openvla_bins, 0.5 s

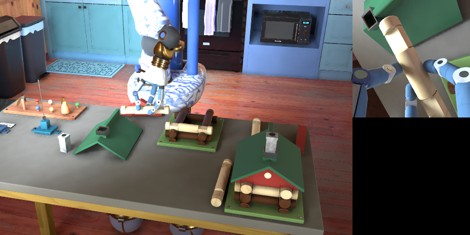R -105 -31 1352, -32 93 18, 88 23 41, 34, tips 0 -23 146, 25 14 146, -20 12 146. Base. Camera 710, 0 -90 -44

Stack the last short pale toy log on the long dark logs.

197 114 187 127 132 132 34 128 128 128 128 128 127 127 129 128 128 128 128
